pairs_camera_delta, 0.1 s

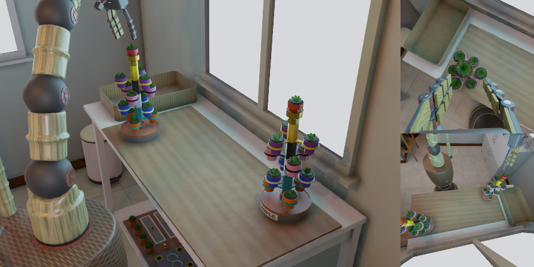R -296 -396 1684, 17 69 70, 86 24 -45, 62. Base. Camera 992, -2 -87 -50

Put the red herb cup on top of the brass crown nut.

position x=-6 y=+3 z=-45 rotation rx=-2.5 ry=-0.8 rz=+1.6 grip=+23 | base forward=+0 left=+0 turn_left=+0.0
